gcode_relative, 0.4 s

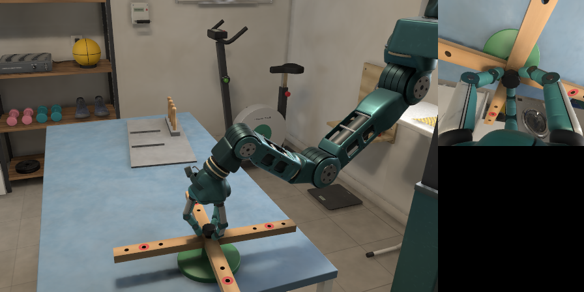R 177 577 99, 0 0 -100, -49 -87 0, 31, tips 0 -24 153, 21 12 153, -20 12 153. Base. Camera -493 1038 673, 74 -54 -40, -58 -81 2

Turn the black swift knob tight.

G91 G1 X0.1 Y0.3 Z0.3 A0.0 B0.1 C-36.0 S12.8
M100 (thumb) 0.0 13.9 -6.6
M100 (index) -17.6 -10.1 -8.8
M100 (middle) 14.1 -8.2 -8.6
